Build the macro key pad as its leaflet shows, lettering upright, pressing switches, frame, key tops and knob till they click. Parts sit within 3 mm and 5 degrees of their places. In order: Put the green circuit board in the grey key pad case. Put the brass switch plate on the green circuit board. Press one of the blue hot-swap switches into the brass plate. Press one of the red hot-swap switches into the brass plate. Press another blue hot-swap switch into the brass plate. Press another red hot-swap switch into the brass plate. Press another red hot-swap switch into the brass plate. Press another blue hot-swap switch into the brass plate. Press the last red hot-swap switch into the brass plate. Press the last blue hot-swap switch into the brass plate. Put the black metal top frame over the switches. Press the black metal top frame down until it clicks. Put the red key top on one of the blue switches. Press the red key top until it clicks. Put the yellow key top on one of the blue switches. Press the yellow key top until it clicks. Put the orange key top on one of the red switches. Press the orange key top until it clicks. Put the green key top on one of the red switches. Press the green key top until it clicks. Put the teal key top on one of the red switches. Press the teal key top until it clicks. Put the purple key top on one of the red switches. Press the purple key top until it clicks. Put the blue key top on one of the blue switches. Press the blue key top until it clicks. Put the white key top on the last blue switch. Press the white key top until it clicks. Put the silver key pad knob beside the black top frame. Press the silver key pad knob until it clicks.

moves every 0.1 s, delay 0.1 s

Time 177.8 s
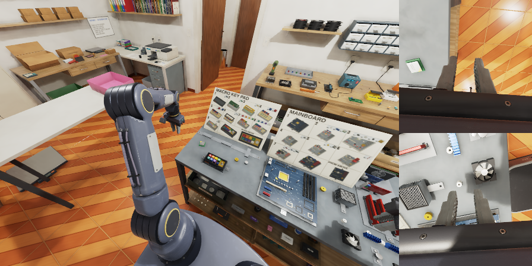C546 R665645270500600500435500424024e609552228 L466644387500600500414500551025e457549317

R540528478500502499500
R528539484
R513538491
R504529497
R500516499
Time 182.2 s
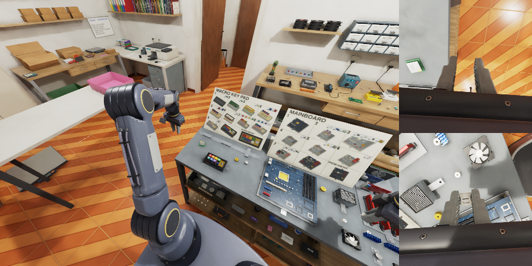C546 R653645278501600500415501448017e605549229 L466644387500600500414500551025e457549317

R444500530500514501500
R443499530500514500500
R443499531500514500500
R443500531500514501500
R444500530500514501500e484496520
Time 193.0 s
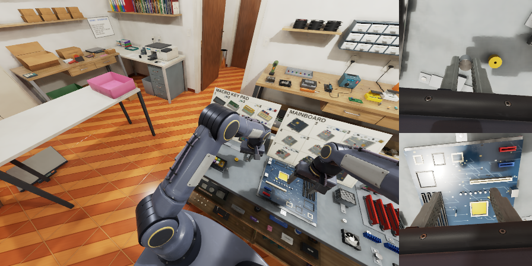C546 R607644304500600500414500551070e586542242 L568664351500600500402500522017e513562314

L460486495499458500500
L456495494499453500500
L453498495500452500500
L452500495500453501500
L454501494500454500500
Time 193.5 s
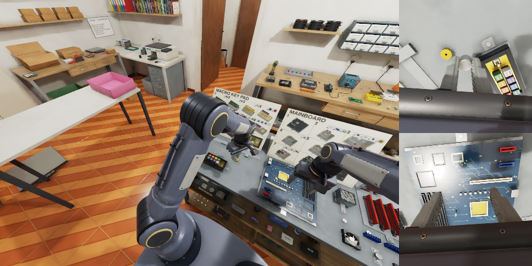C546 R607644304500600500414500551070e586542242 L547657349500600500413500451017e503550306

L467508495500467500500
L481514497500482500500
L492511499500493501500
hold
hold
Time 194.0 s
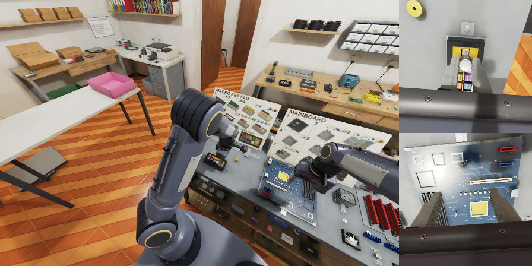C546 R607644304500600500414500551070e586542242 L533662347500600500449500414017e500547303

hold
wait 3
L501500499
hold
hold
hold
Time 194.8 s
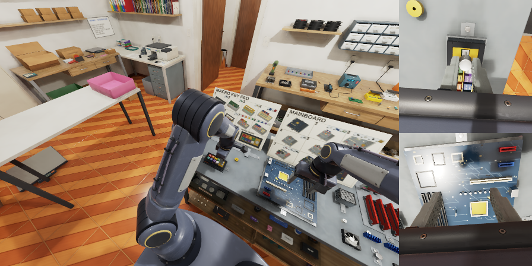C546 R607644304500600500414500551070e586542242 L533662347500600500449500414017e500547303

L499503499
L500507499
L500508499
L499507499
L498506499
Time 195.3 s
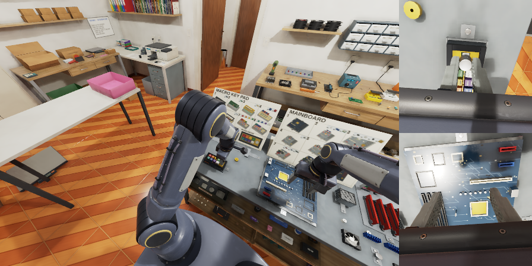C546 R607644304500600500414500551070e586542242 L533664347500600500449500414017e502548304

L499505500
L499503500
hold
L499500499
hold
L499500499500500500510
L499500499500500500506
hold
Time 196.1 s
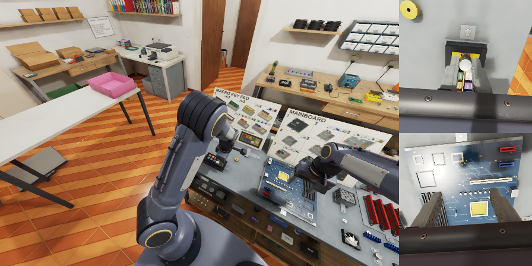C546 R607644304500600500414500551070e586542242 L533666347500600500449500414017e503549305

hold
hold
hold
hold
L500495500
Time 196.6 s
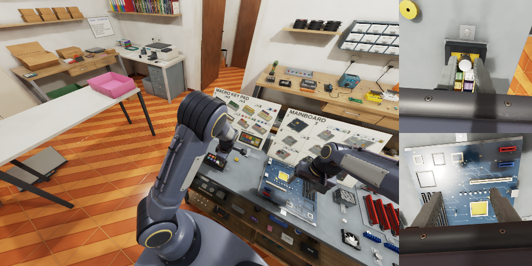C546 R607644304500600500414500551070e586542242 L533666347500600500449500414023e503549305

L500491500
L499490499
L498491498
L495495492
L493500487
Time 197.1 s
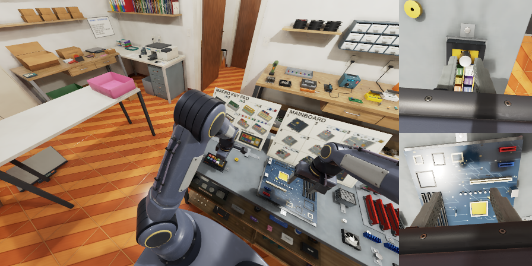C546 R607644304500600500414500551070e586542242 L533663347500600500449500414023e501547303

L495504489
L497508495
L499510499
L499511500
L499511500
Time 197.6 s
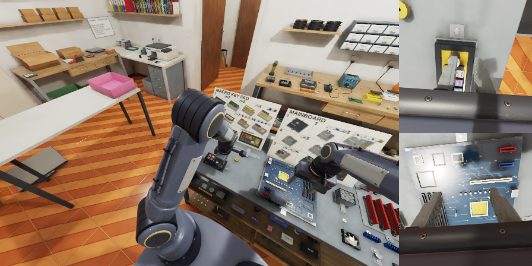C546 R607644304500600500414500551070e587542242 L531665344500600501449501414023e501547302

hold
hold
L498511499
L498509499
L498499499
L498486499498500501540
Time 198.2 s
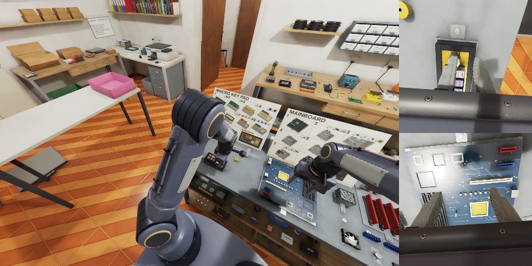C546 R607644305500600500414500551070e587542243 L531664344501600501449502414023e501547302

L499468500499500500540
L498454500500500500540
L497450501500500500540
L497453502500500500540
L497463502500500500540
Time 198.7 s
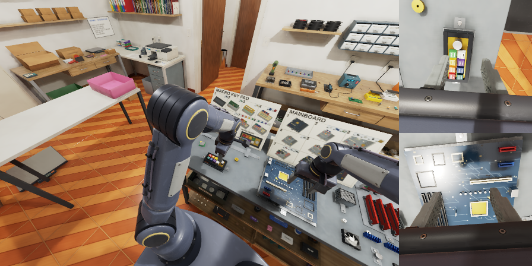C546 R607644304500600500414500551070e587542242 L531645344501600500449501414053e491541295

L498473501500500501539
L498485501
hold
hold
hold
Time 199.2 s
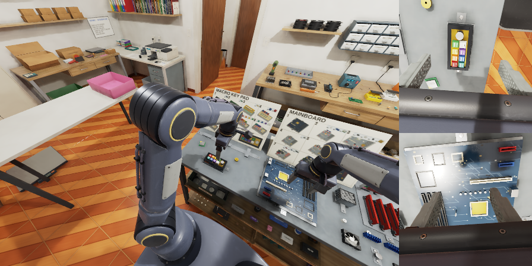C546 R607644304500600500414500551070e587542242 L530635345500600500449500414100e486538292

hold
hold
hold
hold
hold
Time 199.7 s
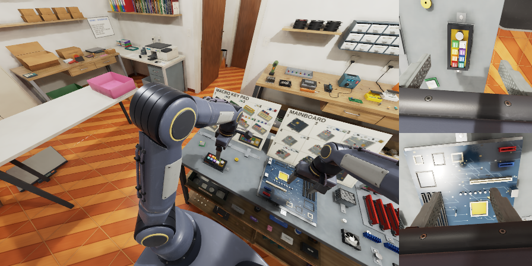C546 R607644304500600500414500551070e587542242 L530635345500600500449500414100e486538292

hold
hold
hold
hold
hold
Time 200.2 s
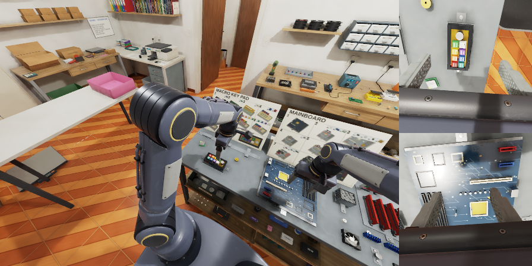C546 R607644304500600500414500551070e587542242 L530635345500600500449500414100e486538292

done
